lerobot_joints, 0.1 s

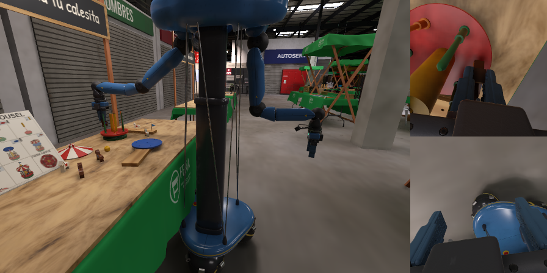R joints 96 -1 95 0 -94 4, 42 -562 771, 0 0 -100, -98 18 0, 94. L joints 95 43 52 -1 -96 93, 27 804 900, -1 -2 -100, -15 99 -2, 15. Torso joints 708. Base. Camera -1096 -176 1168, 94 20 -28, 21 -98 1
{"right_j1.pos": 96.2, "right_j2.pos": -1.3, "right_j3.pos": 95.4, "right_j4.pos": -0.1, "right_j5.pos": -93.9, "right_j6.pos": 4.0, "right_grip.pos": 100, "left_j1.pos": 94.9, "left_j2.pos": 43.1, "left_j3.pos": 52.0, "left_j4.pos": -0.7, "left_j5.pos": -96.1, "left_j6.pos": 93.5, "left_grip.pos": 16, "t1.pos": 708.0, "forward.pos": 0.0, "left.pos": 0.0, "turn_left.pos": 0.0}

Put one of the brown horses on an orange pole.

{"right_j1.pos": 96.2, "right_j2.pos": -1.3, "right_j3.pos": 95.3, "right_j4.pos": -0.1, "right_j5.pos": -93.9, "right_j6.pos": 4.0, "right_grip.pos": 100, "left_j1.pos": 95.0, "left_j2.pos": 42.9, "left_j3.pos": 48.9, "left_j4.pos": -0.7, "left_j5.pos": -92.5, "left_j6.pos": 93.5, "left_grip.pos": 0, "t1.pos": 708.0, "forward.pos": 0.2, "left.pos": 0.0, "turn_left.pos": 0.0}
